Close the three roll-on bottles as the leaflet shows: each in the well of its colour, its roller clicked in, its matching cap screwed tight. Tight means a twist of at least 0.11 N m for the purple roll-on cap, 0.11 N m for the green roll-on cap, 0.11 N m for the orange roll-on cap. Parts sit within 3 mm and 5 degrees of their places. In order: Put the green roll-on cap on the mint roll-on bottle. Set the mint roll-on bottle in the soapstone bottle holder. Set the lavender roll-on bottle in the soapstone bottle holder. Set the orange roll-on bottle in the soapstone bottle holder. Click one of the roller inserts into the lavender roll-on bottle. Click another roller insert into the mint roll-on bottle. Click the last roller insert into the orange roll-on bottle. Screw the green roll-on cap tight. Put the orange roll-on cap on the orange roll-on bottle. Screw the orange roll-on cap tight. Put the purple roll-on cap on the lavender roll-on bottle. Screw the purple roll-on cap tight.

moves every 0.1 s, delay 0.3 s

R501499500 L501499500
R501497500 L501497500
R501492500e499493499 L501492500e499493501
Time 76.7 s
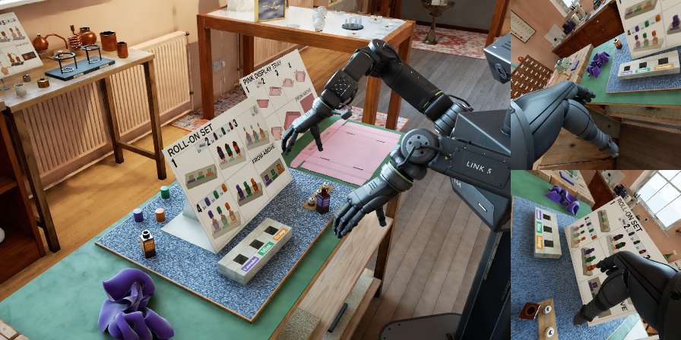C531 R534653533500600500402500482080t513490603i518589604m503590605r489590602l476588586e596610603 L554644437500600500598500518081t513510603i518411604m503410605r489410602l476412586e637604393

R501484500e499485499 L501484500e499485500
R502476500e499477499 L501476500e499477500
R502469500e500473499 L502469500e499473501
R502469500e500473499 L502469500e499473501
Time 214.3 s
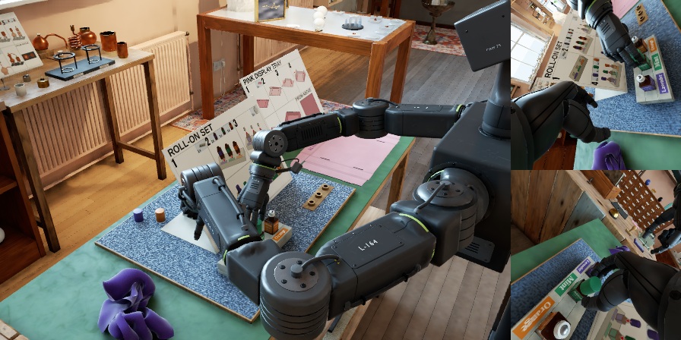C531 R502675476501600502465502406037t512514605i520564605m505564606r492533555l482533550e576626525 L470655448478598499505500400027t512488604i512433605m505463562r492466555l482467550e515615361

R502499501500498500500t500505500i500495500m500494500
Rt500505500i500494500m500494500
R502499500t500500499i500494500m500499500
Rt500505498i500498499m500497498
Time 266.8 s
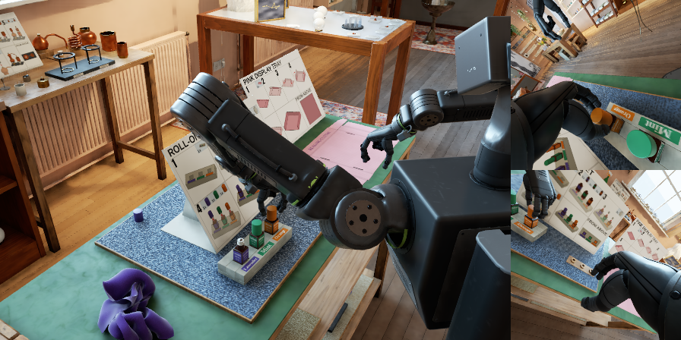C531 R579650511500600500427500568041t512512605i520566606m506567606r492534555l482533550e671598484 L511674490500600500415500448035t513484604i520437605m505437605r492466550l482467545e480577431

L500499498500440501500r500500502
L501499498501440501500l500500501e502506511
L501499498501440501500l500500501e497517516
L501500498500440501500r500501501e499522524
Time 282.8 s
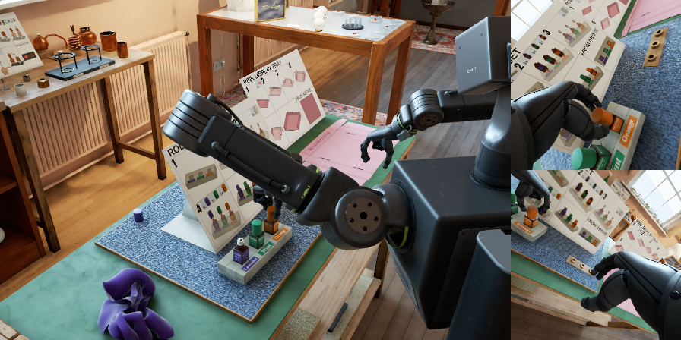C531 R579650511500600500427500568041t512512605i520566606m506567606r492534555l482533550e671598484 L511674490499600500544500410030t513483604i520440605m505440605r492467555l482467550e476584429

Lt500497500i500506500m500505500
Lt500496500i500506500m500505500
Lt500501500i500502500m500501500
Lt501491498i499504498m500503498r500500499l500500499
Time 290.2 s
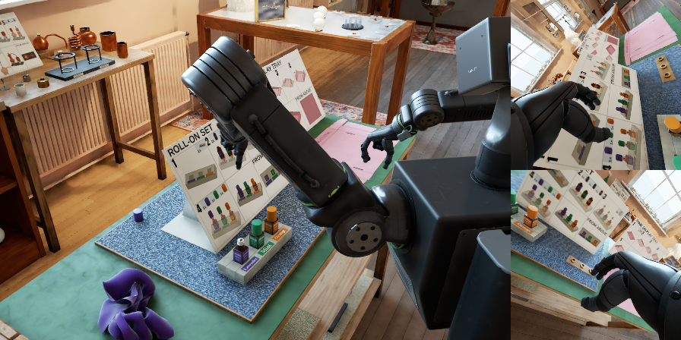C531 R580650511500600500427500568041t512512605i520566606m506567606r492534555l482533550e671598484 L488636497493599515504515401042t512488604i520433605m505433605r492466556l482467550e490556405

L371433487523467499500e460577483
L368459469519464492500e466584494
L374493456513463484500e474585507
L390528453508466476500e483582518
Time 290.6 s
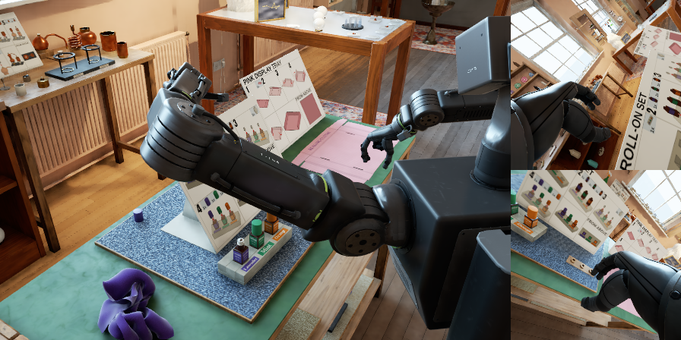C531 R579650511500600500427500568041t512512605i520566606m506567606r492534555l482533550e671598484 L451608506479589540527544414042t512488604i520433605m505433605r492466556l482467550e475573394

L414559457503471471500e490576527
L441580468499477468500e498568533
L468588481496484468500e503555535
L490584493494490471500e507544535
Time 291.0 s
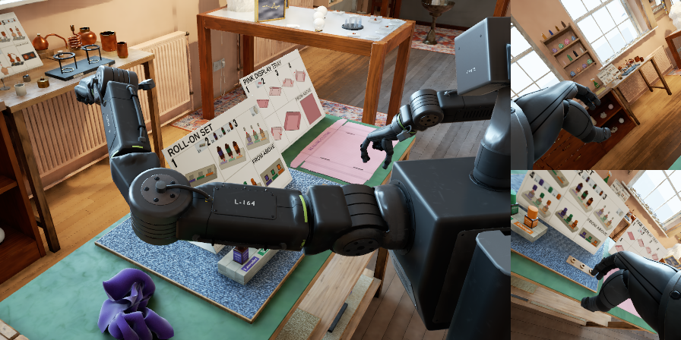C531 R579650511500600500427500568041t512512605i520566606m506567606r492534555l482533550e672598484 L408606491480587545567545441042t512488604i520433605m505433605r492466556l482467550e465602394

L504570500494495476500e508533531
L510551502495498482500e507522524
L509530502497499489500e505512515
L506513500e503506508
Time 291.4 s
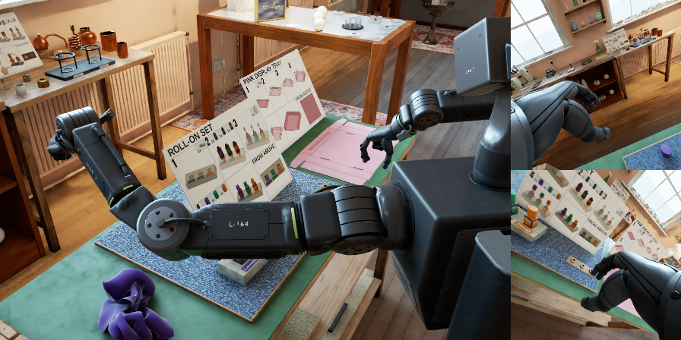C531 R579650511500600500427500568041t512512605i520566606m506567606r492534555l482533550e672598484 L397635485507591540588513454042t512488604i520433605m505433605r492466556l482467550e465623406

hold
hold
hold
hold
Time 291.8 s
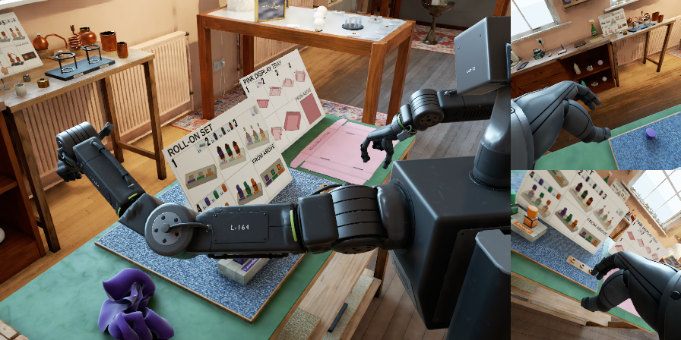C531 R579650511500600500427500568041t512512605i520566606m506567606r492534555l482533550e672598484 L400646486519591537589500455042t512488604i520433605m505433605r492466556l482467550e467629411

hold
L502498498
hold
L503498498
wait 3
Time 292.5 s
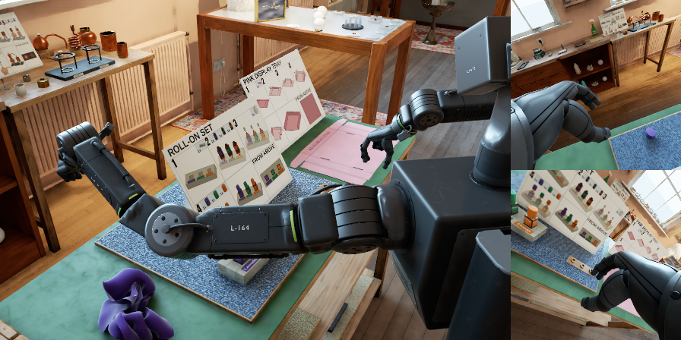C531 R579650511500600500427500568041t512512605i520566606m506567606r492534555l482533550e672598484 L400646486519591537589500455042t512488604i520433605m505433605r492466556l482467550e467629411

R506499499 L504503501t500499500i500501500m500501500
R512499500 L507510505
R524499501 L511522512
R535500503 L514533519
R541500504 L513547525
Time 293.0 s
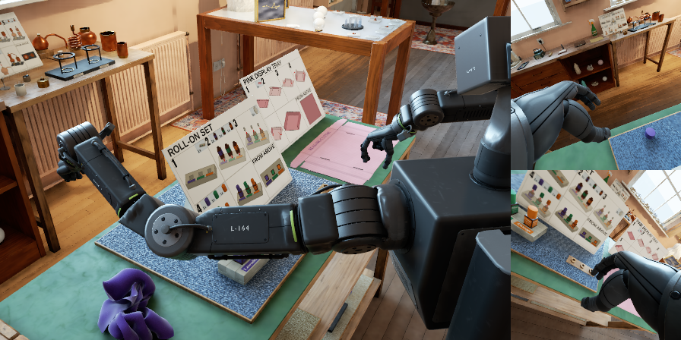C531 R580650511500600500427500568041t512513605i520566606m506567606r492534555l482533550e672598484 L400646486519591537589500455042t512488604i520433605m505433605r492466556l482467550e467629411

R542500504 L511556529501499499500
R534500502 L512557530
R523500501 L516552529
R512499500 L524542527
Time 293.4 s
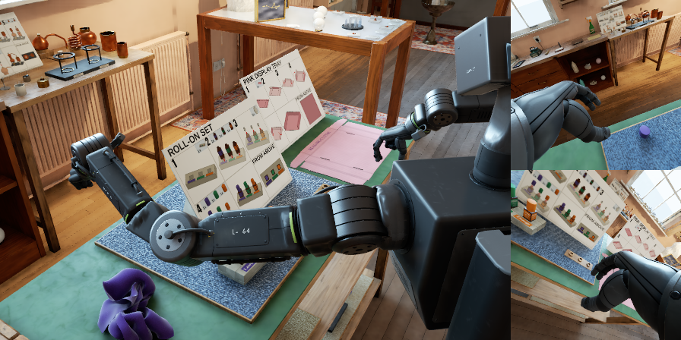C531 R590650512500600500427500568041t512512605i520566606m506567606r492534555l482533550e681599480 L404657492519591537589500455041t512487604i520434605m505434605r492466556l482467550e469635414

L529532524500499501500
L525523517
L517517509
L508509503
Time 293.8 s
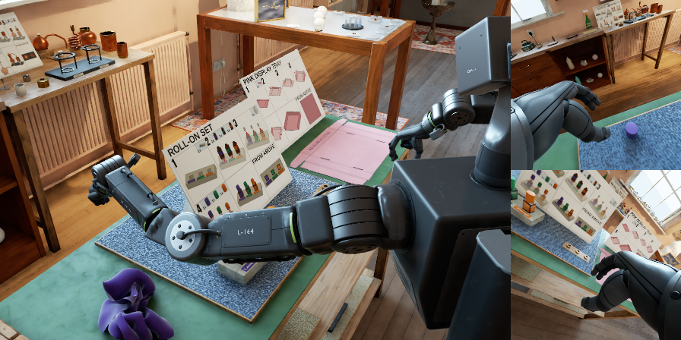C531 R599650513500600500427500568041t512512605i520566606m506567606r492534555l482533550e689601476 L409676503520590538590499456041t512487604i520434605m505434605r492466556l482467550e473642422

R501500499
L502500499
hold
hold
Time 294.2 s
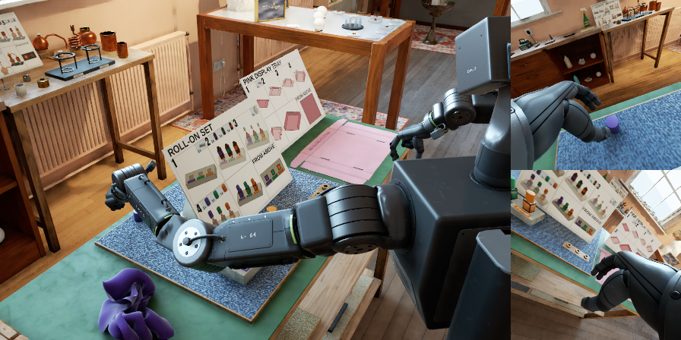C531 R599650513500600500427500568041t512512605i520566606m506567606r492534555l482533550e689601476 L415683508519591538590500457041t512487604i520434605m505434605r492466556l482467550e476647422

L503502500500500501500
L504507502
L505512504
L505515506
L505515506
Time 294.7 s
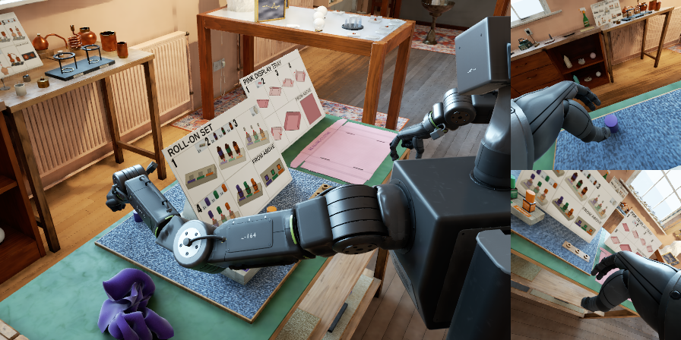C531 R599650513500600500427500568041t512512605i520566606m506567606r492534555l482533550e689601476 L415684508519591538590500457041t512487604i520434605m505434605r492466556l482467550e476647422

L505513505t500497500i500503500m500503500
L504509503t500495500i500505500m500505500
L503506502
L502503501t500496500i500505500m500505500
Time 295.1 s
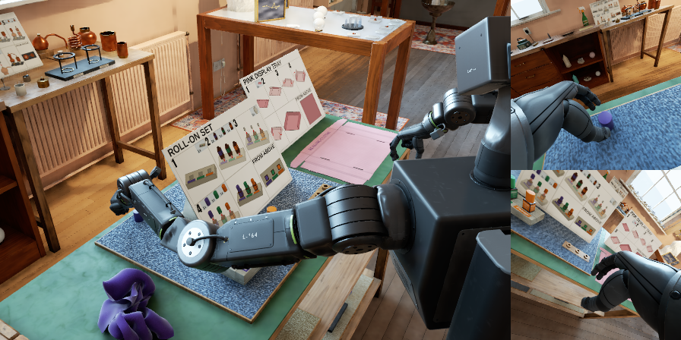C531 R599650513500600500427500568041t512512605i520566606m506567606r492534555l482533550e689601476 L417689510518591538590500456041t512487604i520434605m505434605r492466556l482467550e478649425

Lt500496500i500505500m500505500
Lt500496500i500505500m500505500
Lt500496500i500505500m500505500
Lt500496500i500505500m500505500
